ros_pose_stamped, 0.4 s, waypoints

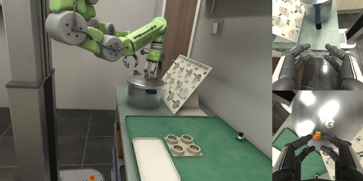R 441 29 171, 0 0 -100, 69 72 -1, 27, tips 18 -22 147, 18 22 146, -18 15 144, -18 -15 144. L 403 443 152, 12 -66 -74, -99 -2 -14, 40, tips 18 28 147, 18 -28 147, -18 -28 146, -18 28 146. Base. Camera 163 -843 409, 21 92 -33, 98 -19 10
right_pose: {position: {x: 0.4410, y: 0.0293, z: 0.1707}, orientation: {x: -0.373, y: -0.928, z: 0.003, w: 0.001}}
right_gripper: {position: 0.0275}
right_thumb: {thumb_x: 0.0184, thumb_y: -0.0217, thumb_z: 0.1467}
right_index: {index_x: 0.0184, index_y: 0.0217, index_z: 0.1462}
right_middle: {middle_x: -0.0184, middle_y: 0.0155, middle_z: 0.1442}
right_ring: {ring_x: -0.0184, ring_y: -0.0151, ring_z: 0.1443}
left_pose: {position: {x: 0.4030, y: 0.4433, z: 0.1518}, orientation: {x: 0.649, y: -0.670, z: 0.298, w: 0.201}}
left_gripper: {position: 0.0400}
left_thumb: {thumb_x: 0.0183, thumb_y: 0.0281, thumb_z: 0.1468}
left_index: {index_x: 0.0184, index_y: -0.0279, index_z: 0.1470}
left_middle: {middle_x: -0.0184, middle_y: -0.0278, middle_z: 0.1465}
left_ring: {ring_x: -0.0184, ring_y: 0.0279, ring_z: 0.1464}
base: {forward: 0.0000, left: 0.0000, turn_left: 0.000}

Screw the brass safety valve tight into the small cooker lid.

right_pose: {position: {x: 0.4453, y: 0.0443, z: 0.1702}, orientation: {x: 0.087, y: -0.996, z: 0.001, w: 0.002}}
right_gripper: {position: 0.0269}
right_thumb: {thumb_x: 0.0184, thumb_y: -0.0213, thumb_z: 0.1464}
right_index: {index_x: 0.0184, index_y: 0.0213, index_z: 0.1466}
right_middle: {middle_x: -0.0184, middle_y: 0.0206, middle_z: 0.1464}
right_ring: {ring_x: -0.0184, ring_y: -0.0209, ring_z: 0.1466}
left_pose: {position: {x: 0.4029, y: 0.4433, z: 0.1518}, orientation: {x: 0.649, y: -0.670, z: 0.298, w: 0.201}}
left_gripper: {position: 0.0399}
left_index: {index_x: 0.0184, index_y: -0.0277, index_z: 0.1470}
left_middle: {middle_x: -0.0184, middle_y: -0.0279, middle_z: 0.1464}
left_ring: {ring_x: -0.0184, ring_y: 0.0280, ring_z: 0.1464}
